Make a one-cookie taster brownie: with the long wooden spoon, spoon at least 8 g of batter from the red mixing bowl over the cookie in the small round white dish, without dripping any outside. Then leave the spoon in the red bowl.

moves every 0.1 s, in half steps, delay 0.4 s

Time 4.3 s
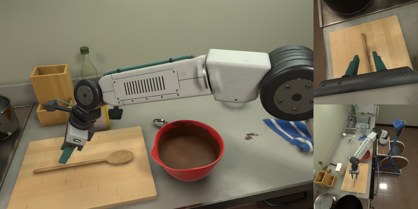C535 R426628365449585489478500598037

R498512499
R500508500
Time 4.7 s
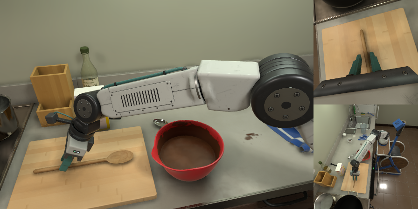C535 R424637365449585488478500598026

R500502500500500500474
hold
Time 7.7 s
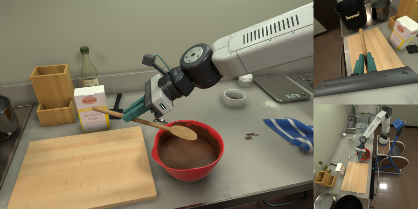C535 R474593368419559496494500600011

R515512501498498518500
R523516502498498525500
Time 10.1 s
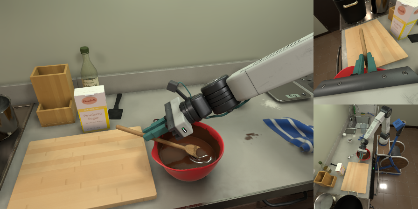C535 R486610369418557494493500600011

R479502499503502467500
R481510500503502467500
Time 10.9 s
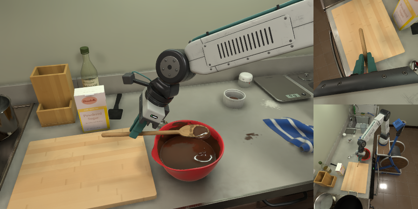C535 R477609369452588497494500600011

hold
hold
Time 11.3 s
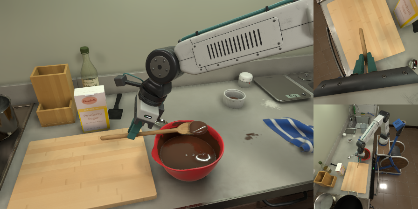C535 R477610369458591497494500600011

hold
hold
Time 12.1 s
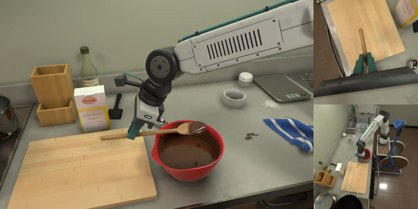C535 R476610369458591497494500600011

hold
hold
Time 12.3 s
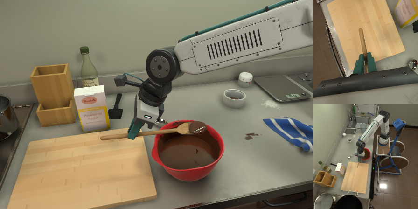C535 R476610369458591497494500600011

hold
hold
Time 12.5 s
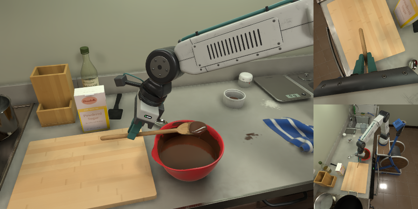C535 R476610369458591497494500600011

hold
hold
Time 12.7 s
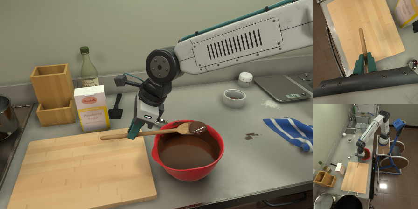C535 R476610369458591497494500600011

hold
hold
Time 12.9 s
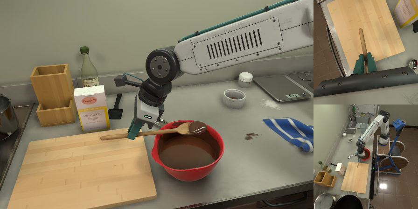C535 R477610369458591497494500600011

hold
hold
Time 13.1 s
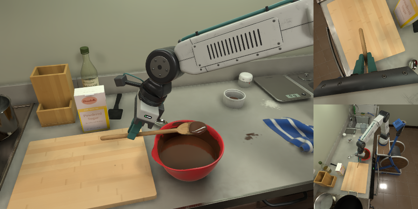C535 R476610369458591497494500600011

hold
hold
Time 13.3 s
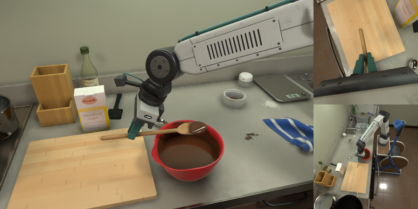C535 R476610369458591497494500600011

hold
hold
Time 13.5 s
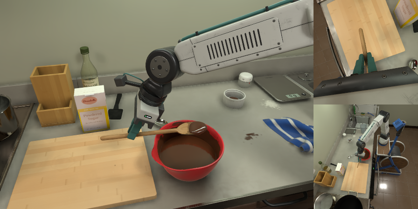C535 R477610369458591497494500600011

hold
hold
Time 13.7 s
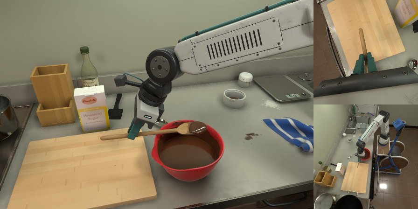C535 R476610369458591497494500600011

hold
hold
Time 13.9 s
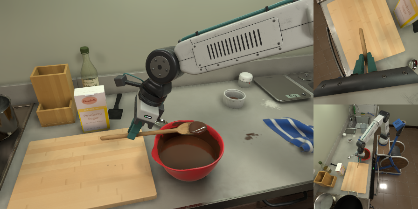C535 R476610369458591497494500600011

R507500511500502500500
R513500524
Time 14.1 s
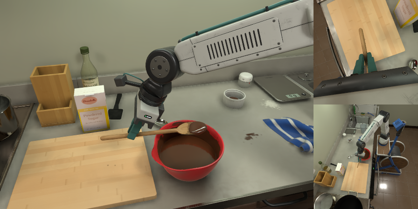C535 R477610369458591497494500600011

R520498539500504500500
R528498552501506498500
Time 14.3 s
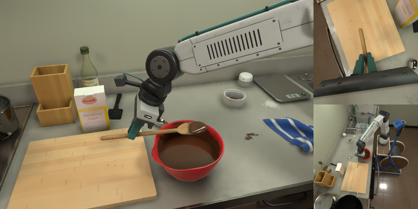C535 R477610369458591497494500600011

R536498566501508498500
R541500576500508500500
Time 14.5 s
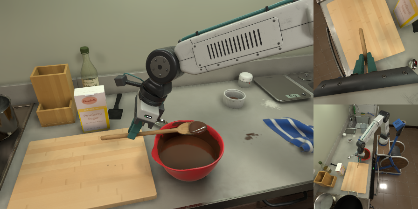C535 R477610370458591498494500600011

R545500582500508500500
R547498584500508500500
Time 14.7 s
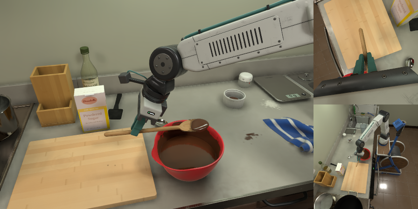C535 R479610374458591498495500600011

R546498586500510500500
R546498586501510498500
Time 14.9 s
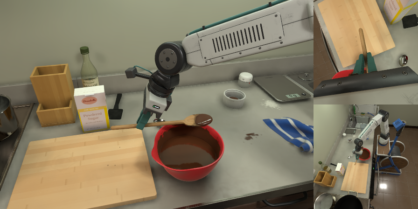C535 R483610381458591499498500600011

R549500585503508499500
R549500585502508501500
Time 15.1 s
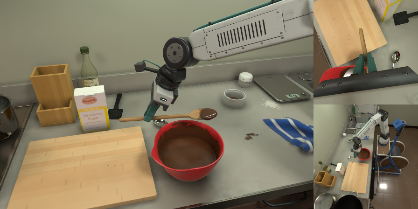C535 R488610390458591500501500600011

R549500585500510500500
R548498587501510498500
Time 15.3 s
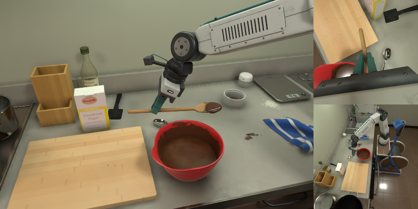C535 R493610400458591502505501600011

R548498587501508498500
R549500585500508500500
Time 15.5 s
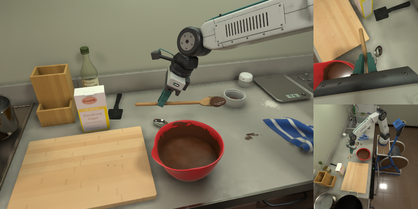C535 R499610410458591503508500600011

R549500585500510500500
R549500585501510498500
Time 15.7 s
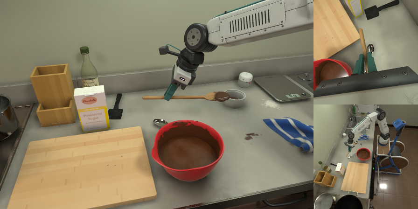C535 R504610419458591505512500599011

R549500585501508498500
R549498585502508501500
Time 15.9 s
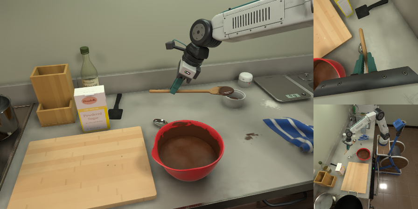C535 R510610429459591506515500599011

R549500583502510501500
R547498578500510500500
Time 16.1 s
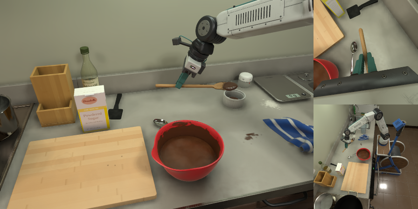C535 R515610438458591507518500598011

R539498569500508500500
R533498558500506500500
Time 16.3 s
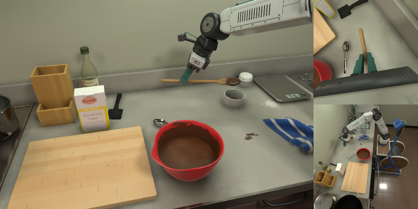C535 R521610448459591509521500598011

R525500543501504498500
R518500527
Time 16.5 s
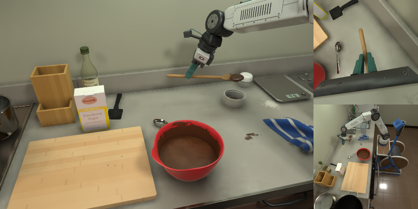C535 R526610457459591511525500597011

R508498513500502500500
hold
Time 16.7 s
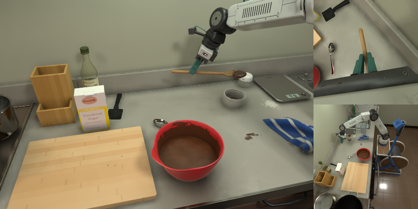C535 R531609465459591512528500596011

hold
hold
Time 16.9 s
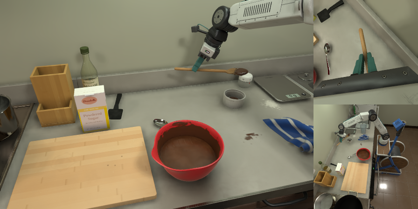C535 R534609470460591512529500596011

R498494499504500508500
R498488499506500519500
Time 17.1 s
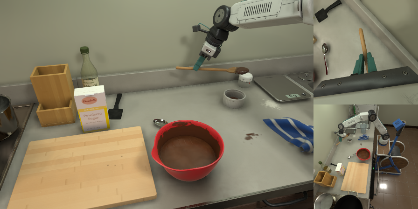C535 R535609472460591513530500595011

R500480500510500527500
R500478500510498531500
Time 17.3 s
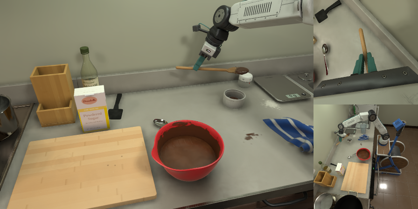C535 R535609472460591513530500595011

R503476497509498535500
R508480496509500535500
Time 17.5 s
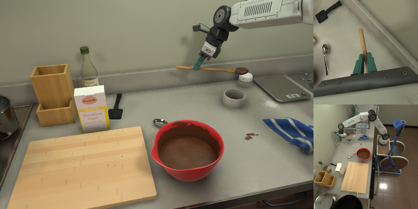C535 R535609472458590514530500595011

R512478496511500534500
R514478496511500534500
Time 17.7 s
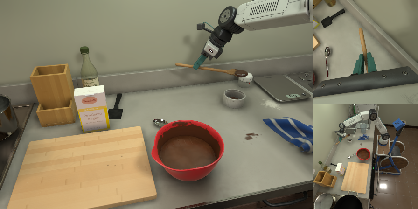C535 R534607472449584517530500595011

R518476496511500534500
R522472493510500533500
